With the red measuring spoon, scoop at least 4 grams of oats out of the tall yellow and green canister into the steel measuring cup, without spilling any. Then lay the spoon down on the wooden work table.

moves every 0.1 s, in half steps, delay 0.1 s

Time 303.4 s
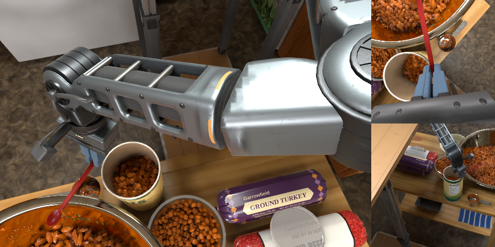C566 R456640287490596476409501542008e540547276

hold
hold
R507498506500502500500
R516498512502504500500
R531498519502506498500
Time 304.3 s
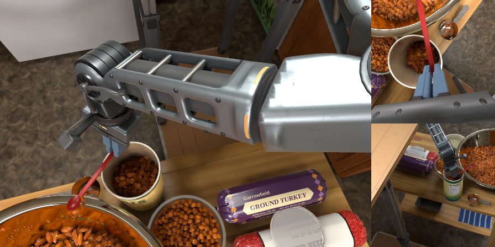C566 R468640294489598481414500550008e548545276

R575500543508518493500
R575500541508518493500
R573500540508518493500
R570496537511518496500e557484512
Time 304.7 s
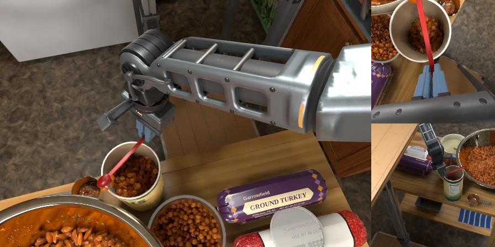C566 R484640303491599488421500562008e561543277

R564494534519516498500
R548490523526512502500
R528484512532510505500
R513482505535506508500
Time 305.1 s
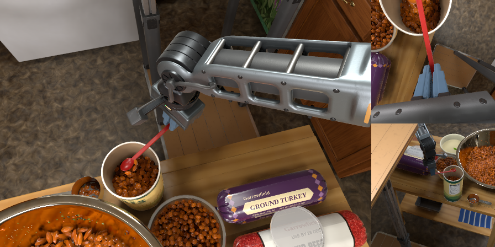C566 R496639309490599505429489569008e576540280

R504482499535504508500
R501482494535502508500
R501484494533502507500
R504484493533502507500
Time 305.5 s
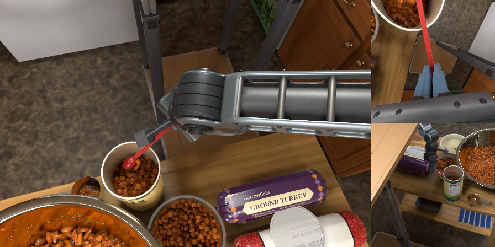C566 R498636309484594532432466565008e589546283

R504484493535502508500
R502486490535504508500
R502486490535504508500
R503486488535502508500
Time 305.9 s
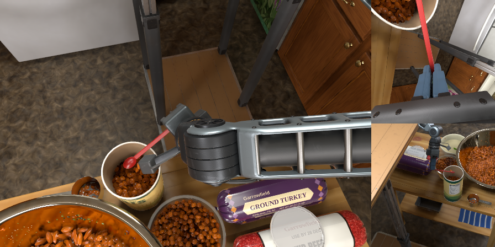C566 R499633306480580556436446555008e595558284

R503488486535502508500
R503490486535502508500
R505490487534504505500
R503492486532504505500
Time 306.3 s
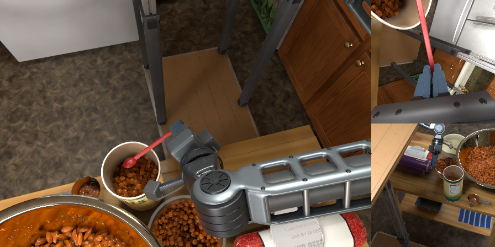C566 R500631303476561576441429538008e596571285

R503492488530502504500
R502494492522502503500
R501496494514502503500
hold
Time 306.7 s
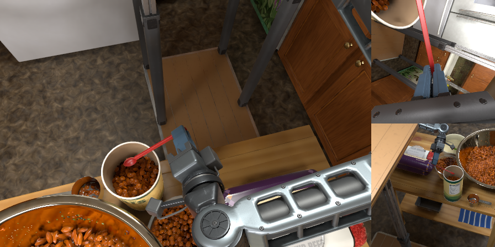C566 R500630300476544587444421525008e594580285

R500498502502500500500
hold
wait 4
R498498502
hold
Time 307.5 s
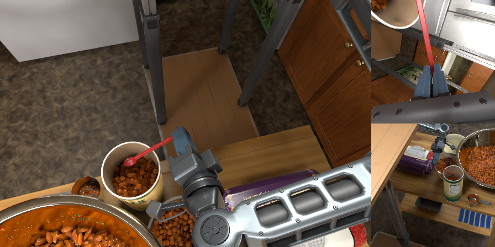C566 R500630300476542587445420523008e593582285

hold
hold
hold
Re505522507
Re506538511
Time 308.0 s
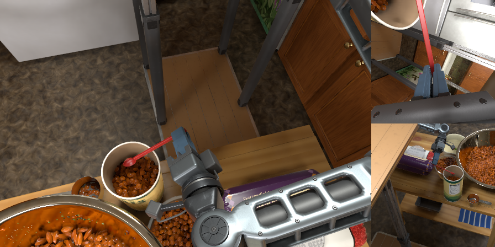C566 R500630300476542587445420523008e593582285

R502496502e504536511
R511492504496502499500e510514508
R523486507490504498500e519490506
R545476510480506496500
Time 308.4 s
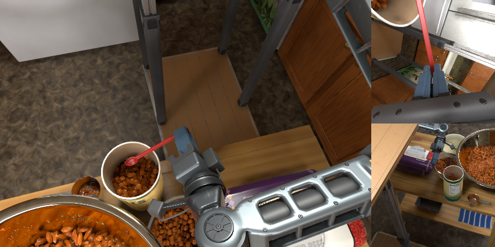C566 R502629300477544587445421525008e595588287

R567470512473510494500
R582478518468514495500
R591492522464514496500
R590512521464514496500
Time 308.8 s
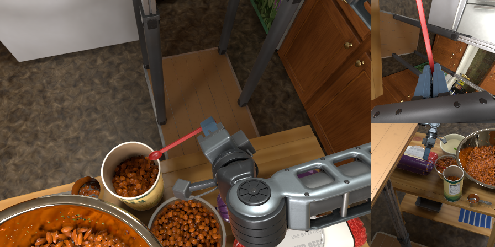C566 R517625303485563577445430546008e606577291

R582530520466514497500e563486548
R566554514464514498500e555526551
R549576509463514500500e541556548
R530594502465512501500e527560538
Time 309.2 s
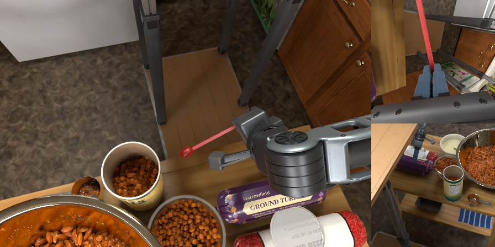C566 R534634307493582557450447569008e620574302

R518602500465510501500e514550530
R513606499465512501500e513546527
R511608496467512503500
R508610493466510505500
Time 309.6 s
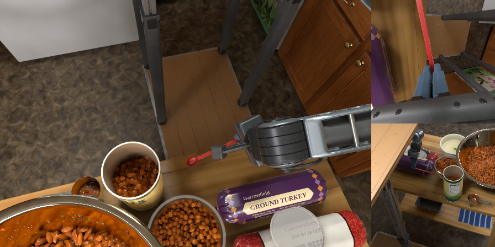C566 R539658307497594535457467584008e625586310

R508606491466510505500
R506606489468510505500
R504606489470508508500e505542532
R501604488471508510500e502528519
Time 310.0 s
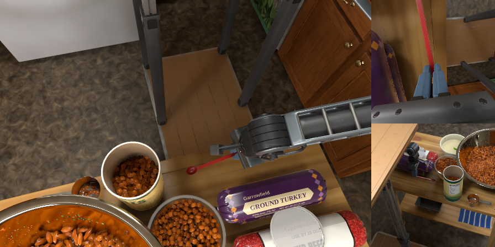C566 R540683305495599512465487593008e627597317

R499596487473506511500e496522509
R498576491482504508500e496526511
R499548496
R500526500498500502500
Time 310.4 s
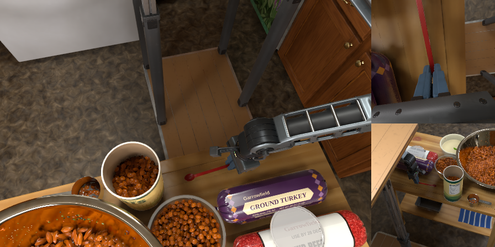C566 R540703303489599497470500595008e626604320

R500514500498500500500
R500506500
hold
hold
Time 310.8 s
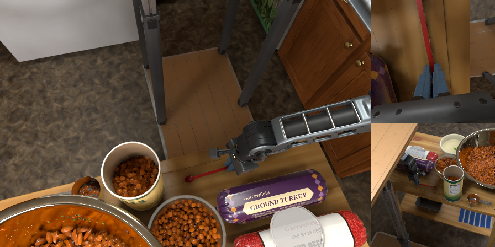C566 R540706302489599496470500595008e625606321

hold
R500500502
R500502502
R498504502
R498506502
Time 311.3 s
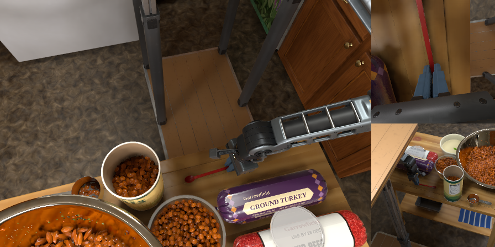C566 R540707302489599496470500595008e625607321

R500506502
R500504500
R500498502
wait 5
R498496502500500500520
hold
R500498500
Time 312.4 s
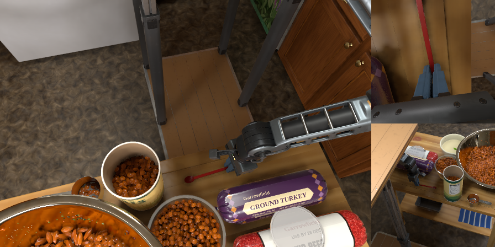C566 R540708303488599496470500595008e625608321

R500498500
hold
hold
hold
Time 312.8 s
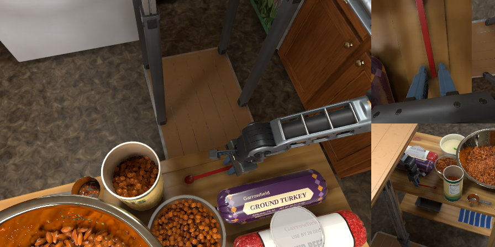C566 R540708302489599496470500595028e625608321

hold
hold
R498490502
R498478502500500500528
R498456502
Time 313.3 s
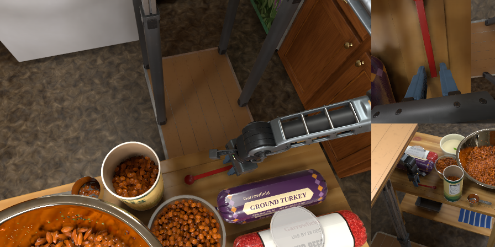C566 R540707302488599496470500595028e625607321

R496434501
R494416501
R492402500
R491396502
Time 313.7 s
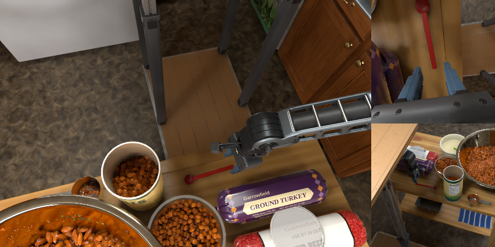C566 R539692302488599496470500595048e627600319

R491402502
R494422501e507472497
R496452501e505490503
R498478502e502498502
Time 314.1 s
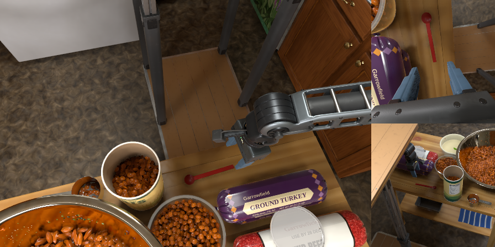C566 R538673302488599496470500595056e630590317

hold
hold
hold
hold
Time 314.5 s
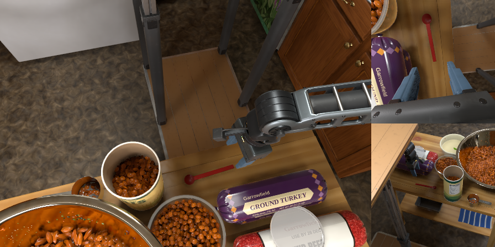C566 R538672302488599496470500595056e630589318

hold
R498496502
hold
hold
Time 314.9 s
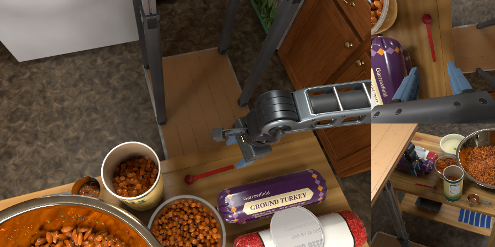C566 R538671302488599496470500595056e630589317

R500498502
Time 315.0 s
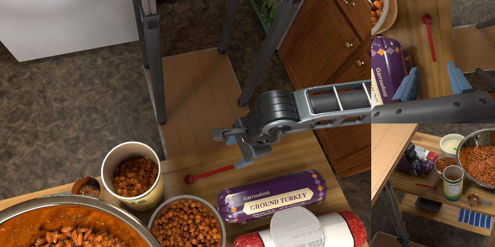C566 R538671302488599496470500595056e630589317

done
